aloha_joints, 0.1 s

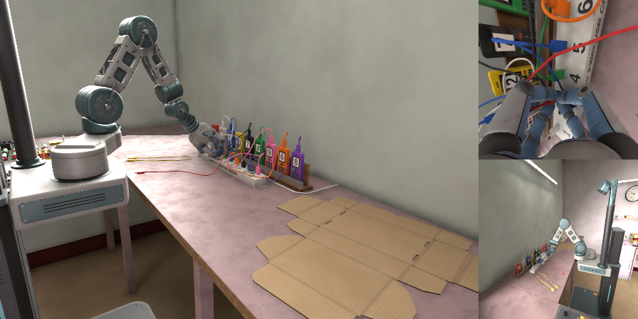R joints -57 47 27 134 5 -24 -128, 602 190 53, 68 4 -73, -56 67 -49, 6, tips 0 -16 153, 7 0 151, 0 9 152, -22 0 157. Torso joints 574. Base. Camera -42 -921 416, 54 79 -30, 83 -56 1
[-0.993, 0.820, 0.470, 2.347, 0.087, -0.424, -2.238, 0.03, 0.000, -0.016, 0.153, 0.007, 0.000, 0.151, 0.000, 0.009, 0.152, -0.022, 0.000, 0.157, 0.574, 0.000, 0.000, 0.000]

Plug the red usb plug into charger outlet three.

[-0.994, 0.816, 0.469, 2.343, 0.089, -0.409, -2.234, 0.00, 0.000, 0.013, 0.132, -0.028, 0.000, 0.116, 0.000, -0.029, 0.116, 0.028, 0.000, 0.112, 0.574, 0.000, 0.000, 0.000]
